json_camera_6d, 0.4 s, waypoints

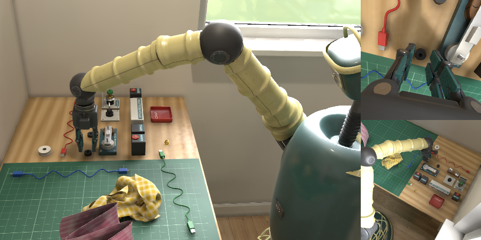R -327 84 1350, -8 84 54, 99 0 14, 33. Base. Camera 877, 7 -84 -54
{"arm": {"position": [-0.327, 0.084, 1.350], "rotation": [-0.112, -0.547, 0.829, 0.991, 0.002, 0.136], "gripper": 0.033}, "base": [0.000, 0.000, 0.000]}

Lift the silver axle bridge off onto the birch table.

{"arm": {"position": [-0.291, 0.029, 1.365], "rotation": [-0.113, -0.548, 0.829, 0.991, 0.001, 0.136], "gripper": 0.029}, "base": [0.000, 0.000, 0.000]}
